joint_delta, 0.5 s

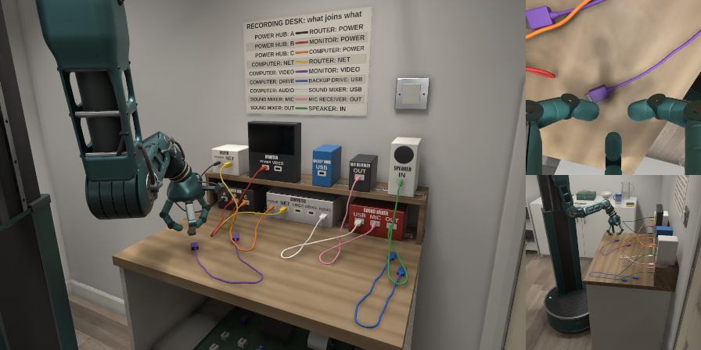R joints -90 3 98 -28 -72 -135, 129 364 59, 1 -1 -100, -68 -73 0, 35, tips 0 -26 137, 22 13 136, -22 13 137. Torso joints 780. Base. Camera 261 -478 430, 8 96 -26, 100 -8 -2

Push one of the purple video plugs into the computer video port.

R499507491509512483499t500500500i500500500m500501500 B500500500
